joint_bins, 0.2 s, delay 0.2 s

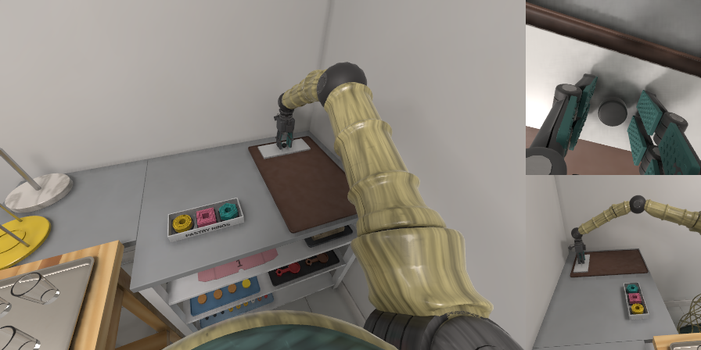R joints 111 24 6 50 -16 -62 -7, 951 -528 877, -2 0 -100, -9 -100 0, 46. Torso joints 622. Base. Head -24 41. Camera 128 -35 1479, 69 -31 -66, -41 -91 0

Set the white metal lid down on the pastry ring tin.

128 128 128 127 128 128 128 31 128 128 128 128 128 128
